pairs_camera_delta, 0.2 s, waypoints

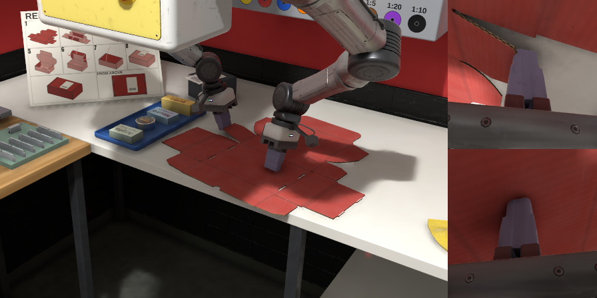R 124 40 1459, -26 95 17, -61 -2 -80, 0. L 2 -72 1648, 26 88 40, -74 -9 67, 0. Camera 701, 3 -89 -45

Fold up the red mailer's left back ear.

R: position x=-1 y=+7 z=+3 rotation rx=+0.5 ry=+0.1 rz=-0.2 grip=+1 | L: position x=+11 y=-11 z=-18 rotation rx=-5.5 ry=+2.7 rz=-5.7
